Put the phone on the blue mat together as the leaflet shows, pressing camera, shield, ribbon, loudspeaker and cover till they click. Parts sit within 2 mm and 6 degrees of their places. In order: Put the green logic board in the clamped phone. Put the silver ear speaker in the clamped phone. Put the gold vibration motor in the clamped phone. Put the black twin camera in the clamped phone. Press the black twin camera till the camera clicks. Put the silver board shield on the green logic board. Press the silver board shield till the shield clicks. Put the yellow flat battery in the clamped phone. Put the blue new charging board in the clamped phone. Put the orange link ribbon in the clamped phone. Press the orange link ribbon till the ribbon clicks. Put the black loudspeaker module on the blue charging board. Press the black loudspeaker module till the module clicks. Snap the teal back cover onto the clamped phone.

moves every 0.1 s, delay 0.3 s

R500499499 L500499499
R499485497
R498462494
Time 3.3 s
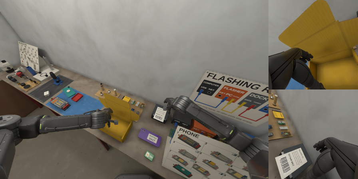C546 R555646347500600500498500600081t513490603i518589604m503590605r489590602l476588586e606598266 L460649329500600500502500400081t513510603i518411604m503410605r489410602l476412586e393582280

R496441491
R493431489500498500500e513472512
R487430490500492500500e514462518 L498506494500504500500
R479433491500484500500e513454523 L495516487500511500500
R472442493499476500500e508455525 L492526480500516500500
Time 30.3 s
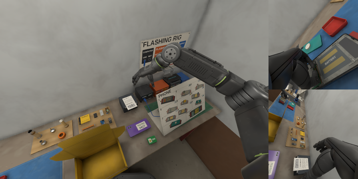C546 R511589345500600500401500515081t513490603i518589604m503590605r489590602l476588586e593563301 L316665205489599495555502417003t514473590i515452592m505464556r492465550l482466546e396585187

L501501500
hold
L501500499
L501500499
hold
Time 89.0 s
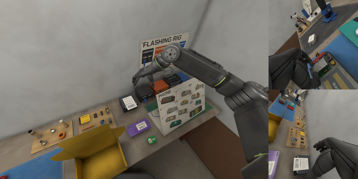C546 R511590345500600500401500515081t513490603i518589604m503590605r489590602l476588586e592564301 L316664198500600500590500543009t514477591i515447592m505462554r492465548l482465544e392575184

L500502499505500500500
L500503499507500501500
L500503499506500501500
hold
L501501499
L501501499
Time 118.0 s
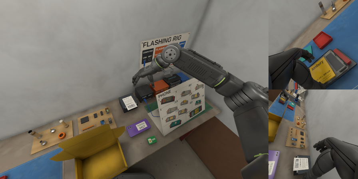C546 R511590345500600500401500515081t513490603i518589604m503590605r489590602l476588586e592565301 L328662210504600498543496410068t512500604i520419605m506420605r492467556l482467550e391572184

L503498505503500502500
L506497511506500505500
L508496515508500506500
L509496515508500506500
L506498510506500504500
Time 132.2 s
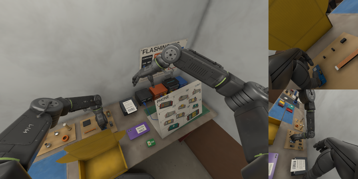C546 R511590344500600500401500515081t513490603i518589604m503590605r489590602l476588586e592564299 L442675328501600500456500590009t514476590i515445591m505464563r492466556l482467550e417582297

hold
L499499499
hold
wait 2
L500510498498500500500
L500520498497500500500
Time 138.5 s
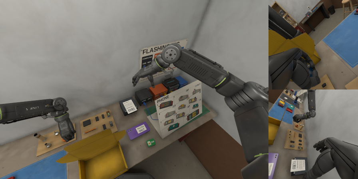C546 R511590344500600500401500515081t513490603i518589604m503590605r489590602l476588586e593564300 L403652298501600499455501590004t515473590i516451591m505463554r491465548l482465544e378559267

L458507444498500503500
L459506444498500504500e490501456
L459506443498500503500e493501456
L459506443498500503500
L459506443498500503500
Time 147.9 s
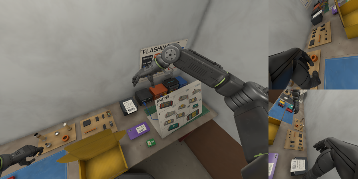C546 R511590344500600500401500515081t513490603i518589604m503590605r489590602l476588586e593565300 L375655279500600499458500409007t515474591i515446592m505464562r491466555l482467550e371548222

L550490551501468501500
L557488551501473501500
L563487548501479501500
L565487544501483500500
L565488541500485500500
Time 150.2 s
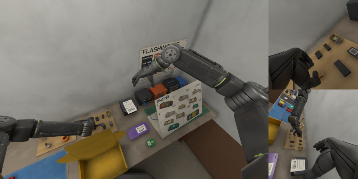C546 R511590344500600500401500515081t513490603i518589604m503590605r489590602l476588586e592564300 L429672327500600500544500410007t515474591i515446592m505464562r491466555l482467550e390578278

L501514499501500500500
L501528499e513515507
L502532499501501500500
L501524499
L501513498
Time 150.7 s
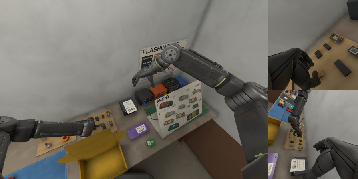C546 R511590344500600500401500515081t513490603i518589604m503590605r489590602l476588586e592564300 L429675327500600500544500410007t515474591i515446592m505464562r491466555l482467550e390579278

hold
hold
hold
hold
hold
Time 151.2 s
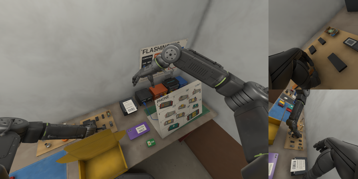C546 R511590344500600500401500515081t513490603i518589604m503590605r489590602l476588586e592564300 L429683327500600501543500410007t515474591i515446592m505464562r491466555l482467550e394584279

hold
Lt500495500i501506500
hold
Li501506500
Lt500500499
Lt500500498i500503498
Lt500497497i500504497m500500498r500500497l500500498
Lm500500497
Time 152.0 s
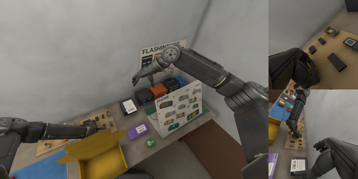C546 R511590344500600500401500515081t513490603i518589604m503590605r489590602l476588586e592564300 L429683327500600501543500410001t515471591i516451592m505464562r491466555l482467550e394584279

Lt501495498l501500498
Lm500500497r500500498l501499498
Lr500500498
Lm500500497r500500498l500500498
Li500503500r500500498l500500498
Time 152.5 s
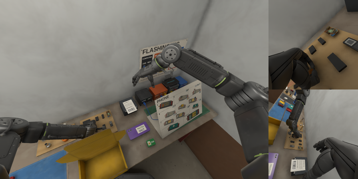C546 R511590344500600500401500515081t513490603i518589604m503590605r489590602l476588586e592564300 L429683327500600501543500410001t514472590i516453591m505464559r492466553l482467548e394584279

L500499500
L500494500m500499498r500499498
L500488500
L500477499
L499467498
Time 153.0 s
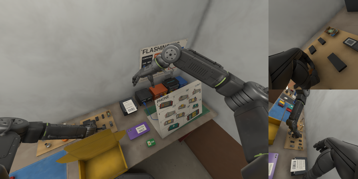C546 R511590344500600500401500515081t513490603i518589604m503590605r489590602l476588586e592564300 L429683327500600501543500410000t515472590i515453592m506463556r492466550l482466545e394584279

L492458496500502501500e479472490
L483453493500504501500e473467482
L471454489500507500500e468464471
L463458485500509500500
L457462483500510500500
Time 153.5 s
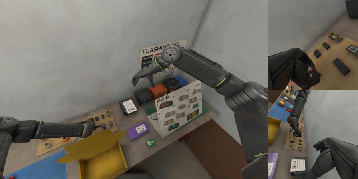C546 R511590344500600500401500515081t513490603i518589604m503590605r489590602l476588586e592564300 L429673326500600501543501410001t515472590i515453592m506462554r492465549l482466544e390579277

L455465481499511500500
L454467482499511500500
L454467482500512500500
L454468482500512500500
L454467481500511500500
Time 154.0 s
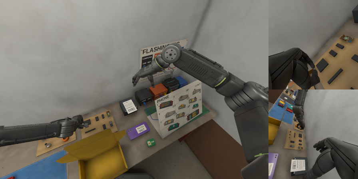C546 R511590344500600500401500515081t513490603i518589604m503590605r489590602l476588586e593564300 L414656321500600501531501405001t515472590i515453592m506462554r492465549l482466544e376564260

L454467481500511500500
L454467481500511500500
L454470478500510500500
L455475474500509500500
L458483466500506499500e507487459
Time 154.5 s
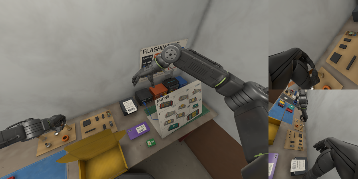C546 R511590344500600500401500515081t513490603i518589604m503590605r489590602l476588586e592564300 L395642314500600500515500401001t515472590i515453592m506462554r492465549l482466544e370556234

L461492460500502498500e508487464
L467502454499498498500e509488467
L471510450499495498500e509488472
L476515448499493497500e509490476
L477517448499492497500e509490477
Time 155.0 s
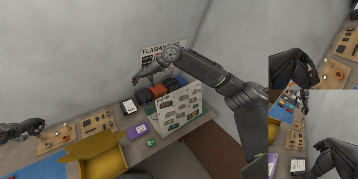C546 R511590344500600500401500515081t513490603i518589604m503590605r489590602l476588586e592564300 L376633302501600500504500400001t515472590i515453592m506462554r492465549l482466544e372551215

L478518447498492497500e510497476
L478518447498492497500e513506470
L478519447498492497500
L478519447499492497500
L479519448499492497500
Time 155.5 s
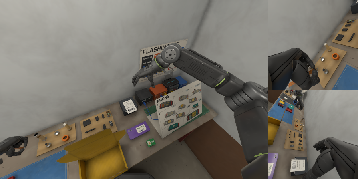C546 R511590344500600500401500515081t513490603i518589604m503590605r489590602l476588586e592565300 L364640279506600498515498401001t515472590i515453592m506462554r492465549l482466544e378548201

L479519448499492497500
L479519448498492497500
L479518448498492497500
L479518447498492497500
L479518447499492497500
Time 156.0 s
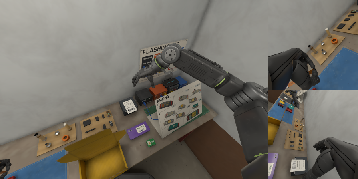C546 R511590344500600500401500515081t513490603i518589604m503590605r489590602l476588586e592565300 L355648258511599498526495404001t515472590i515453592m506462554r492465549l482466544e387559186

L479519447499492497500
L479519448499492497500
L479519448498492497500
L479521449498492497500
L481526453498493498500
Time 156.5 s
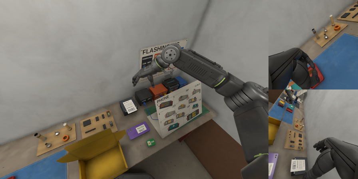C546 R511590345500600500401500515081t513490603i518589604m503590605r489590602l476588586e592565301 L345656236516599498537492407001t515472590i515453592m506462554r492465549l482466544e395571180

L484532460498494498500
L490535474
L495533487499498500500
L498522496
L500511499
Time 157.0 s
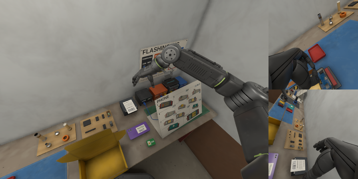C546 R511590345500600500401500515081t513490603i518589604m503590605r489590602l476588586e592565301 L338666218521598498545489411001t515472590i515453592m506462554r492465549l482466544e397580182

hold
hold
hold
hold
L500500499
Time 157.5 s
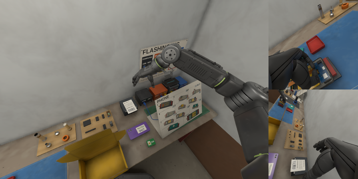C546 R511590345500600500401500515081t513490603i518589604m503590605r489590602l476588586e592565300 L337675215521598498546488412001t515472590i515453592m506462554r492465549l482466544e396588188

L501502499500499500500
L501503499500498500500
L501504499500498501500
L501504499499498501500
L501505499499498501500
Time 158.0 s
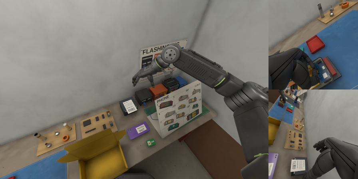C546 R511590345500600500401500515081t513490603i518589604m503590605r489590602l476588586e592565301 L337676215521598498547488413001t515472590i515453592m506462554r492465549l482466544e396588188

hold
L501502499
hold
L501501498
L501501499
